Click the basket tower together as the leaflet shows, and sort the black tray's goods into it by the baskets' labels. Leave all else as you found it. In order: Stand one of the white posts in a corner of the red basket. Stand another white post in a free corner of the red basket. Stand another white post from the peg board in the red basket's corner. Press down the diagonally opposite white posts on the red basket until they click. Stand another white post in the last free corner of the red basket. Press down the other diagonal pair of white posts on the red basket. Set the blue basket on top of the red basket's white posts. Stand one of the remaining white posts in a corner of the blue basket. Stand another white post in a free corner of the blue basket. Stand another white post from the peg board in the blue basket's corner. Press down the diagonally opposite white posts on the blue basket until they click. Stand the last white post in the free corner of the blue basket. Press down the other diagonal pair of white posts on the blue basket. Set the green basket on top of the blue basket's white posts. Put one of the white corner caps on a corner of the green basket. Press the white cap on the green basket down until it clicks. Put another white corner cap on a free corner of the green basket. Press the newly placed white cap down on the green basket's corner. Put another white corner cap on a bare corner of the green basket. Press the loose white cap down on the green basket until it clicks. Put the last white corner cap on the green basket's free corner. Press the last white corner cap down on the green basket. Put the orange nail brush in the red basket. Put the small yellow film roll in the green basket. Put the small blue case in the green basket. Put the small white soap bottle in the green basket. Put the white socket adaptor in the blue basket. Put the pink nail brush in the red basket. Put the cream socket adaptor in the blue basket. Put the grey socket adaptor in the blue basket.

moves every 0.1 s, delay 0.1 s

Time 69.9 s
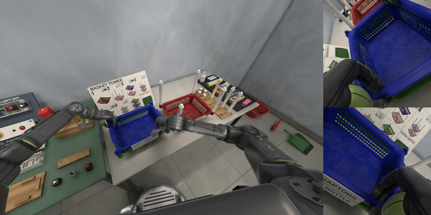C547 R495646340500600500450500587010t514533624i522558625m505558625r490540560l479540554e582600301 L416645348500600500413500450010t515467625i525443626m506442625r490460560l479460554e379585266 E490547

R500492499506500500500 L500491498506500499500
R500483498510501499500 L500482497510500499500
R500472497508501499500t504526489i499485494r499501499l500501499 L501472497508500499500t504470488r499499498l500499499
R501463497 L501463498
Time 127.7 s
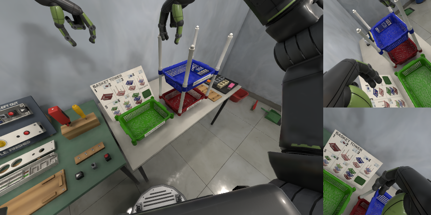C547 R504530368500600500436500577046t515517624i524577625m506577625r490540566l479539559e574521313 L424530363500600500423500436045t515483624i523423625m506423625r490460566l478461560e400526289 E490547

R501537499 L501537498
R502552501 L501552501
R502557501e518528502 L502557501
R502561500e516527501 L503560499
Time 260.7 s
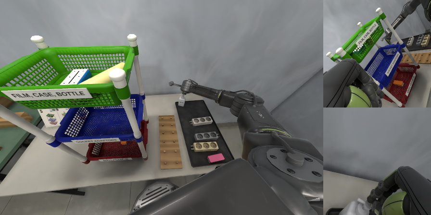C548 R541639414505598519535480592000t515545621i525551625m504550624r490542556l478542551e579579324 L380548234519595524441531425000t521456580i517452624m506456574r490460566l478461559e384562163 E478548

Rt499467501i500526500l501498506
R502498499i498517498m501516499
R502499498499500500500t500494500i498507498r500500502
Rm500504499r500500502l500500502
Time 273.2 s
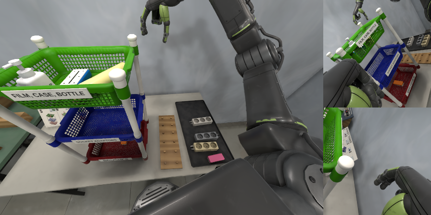C548 R491534378485598508415483549075t515502624i524592626m506592626r490540566l478539559e566537332 L380548234519595525441531425000t521456580i517452624m506456574r490460566l478461559e384562163 E478548

R537539533500508500500
R534544529500508500500
R530548526500508500500
R526553523500509500500
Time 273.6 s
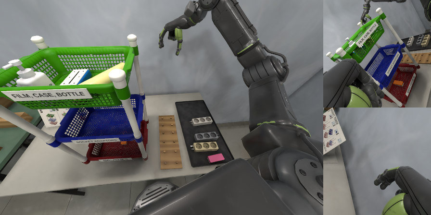C548 R507552392486598510421483559075t515502624i524592626m506592626r490540566l478539559e577548330 L380548234519595524441531425000t521456580i517452624m506456574r490460566l478461559e384562163 E478548

R523555521500509500500
R520556519500508500500e515520491
R518557518500508500500e513518491
R518557517501508500500
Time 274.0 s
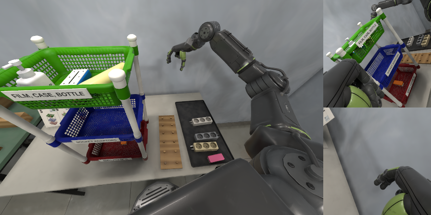C548 R516577401487599511429483569075t515502624i524592626m506592626r490540566l478539559e584558326 L380548234519595524441531425000t521456580i517452624m506456574r490460566l478461559e384562163 E478548

R517557517501508500500
R519557518500508500500
R520554519500508500500
R521544520500506500500
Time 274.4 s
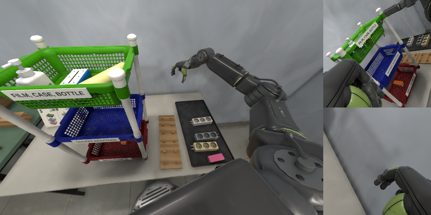C548 R525603409489599513438483577075t515502624i524592626m506592626r490540566l478539559e587566323 L380548234519595525441531425000t521456580i517452624m506456574r490460566l478461559e384562163 E478548

R521532518501504500500
R513516511
R505504503
R501499499500500500500
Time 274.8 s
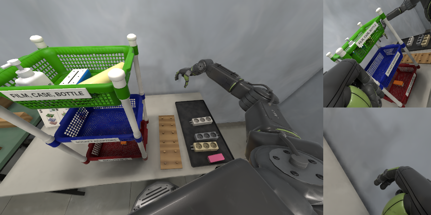C548 R531615416490599514442483580075t515502624i524592626m506592626r490540566l478539559e584572323 L380548234519595524441531425000t521456580i517452624m506456574r490460566l478461559e384562163 E478548

hold
B500501499
B499505492
B499513479
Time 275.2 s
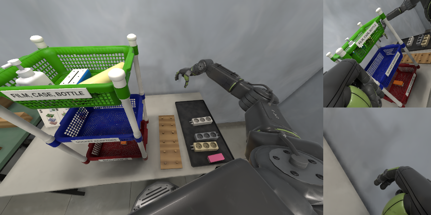C548 R531615416490599514442483580075t515502624i524592626m506592626r490540566l478539559e584572323 L380548234519595524441531425000t521456580i517452624m506456574r490460566l478461559e384562163 E478548

B498523464
B498531451
B497538441
B497542433
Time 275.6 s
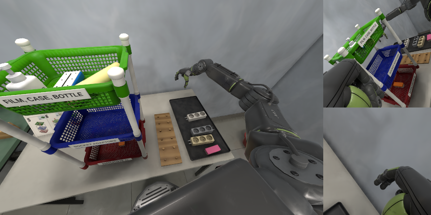C548 R531615415490599514442483580075t515502624i524592626m506592626r490540566l478539559e583572326 L380548234519595524441531425000t521456580i517452624m506456574r490460566l478461559e386562161 E478548

B498544430
B498544430
B498542434
B498538440
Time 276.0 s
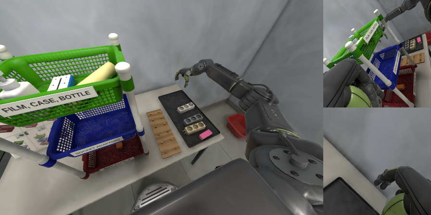C548 R532615416490599514442483580075t515502624i524592626m506592626r490540566l478539559e584572327 L380548234519595525441531425000t521456580i517452624m506456574r490460566l478461559e388562162 E478548

B498531450
B498523463
B499514478
B499505491
